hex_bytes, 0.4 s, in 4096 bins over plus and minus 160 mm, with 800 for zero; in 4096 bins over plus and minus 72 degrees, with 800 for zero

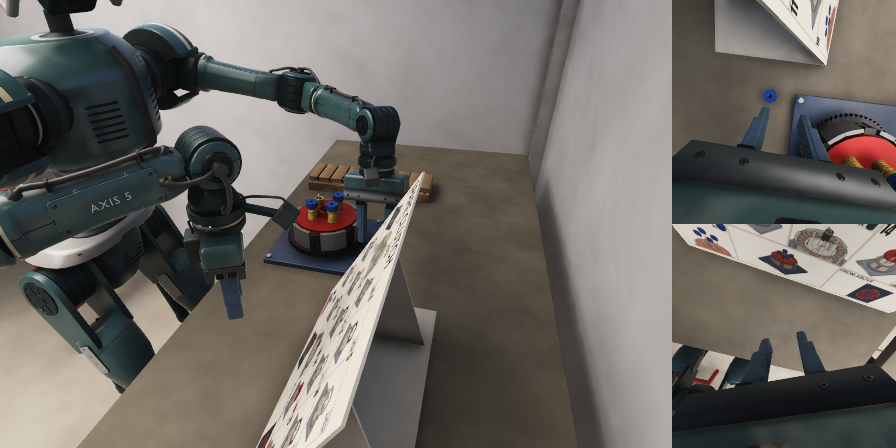R -152 394 455, -1 100 0, 22 0 -98, 35. L 61 449 686, -3 97 -22, -92 7 39, 39. Base. Camera 531, -2 52 85, 100 3 0

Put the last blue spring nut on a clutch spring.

800800800800800800AEA8236F795386F8214F8A58800800800
